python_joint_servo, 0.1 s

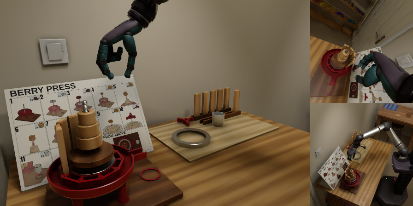R joints 33 53 76 77 -40 50 -18, 630 169 316, 1 1 -100, 61 79 1, 27, tips 15 26 124, 24 67 125, 6 67 125, -10 40 66, -21 39 59. Torso joints 695. Base. Camera 187 526 402, 64 -71 -29, -75 -66 -3
arm.servo_j([0.569, 0.922, 1.322, 1.342, -0.690, 0.880, -0.316])
arm.gripper.move(0.027)
arm.move_thumb(0.015, 0.026, 0.124)
arm.move_index(0.024, 0.067, 0.125)
arm.move_middle(0.006, 0.067, 0.125)
arm.move_ring(-0.010, 0.040, 0.066)
arm.move_little(-0.021, 0.039, 0.059)
torso.move(0.695)
base.move(0.000, 0.000, 0.000)

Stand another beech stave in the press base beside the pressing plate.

arm.servo_j([0.731, 0.887, 1.335, 1.419, -0.671, 0.850, -0.300])
arm.move_thumb(0.015, 0.025, 0.124)
arm.move_index(0.024, 0.068, 0.125)
arm.move_middle(0.006, 0.068, 0.125)
arm.move_little(-0.021, 0.039, 0.060)
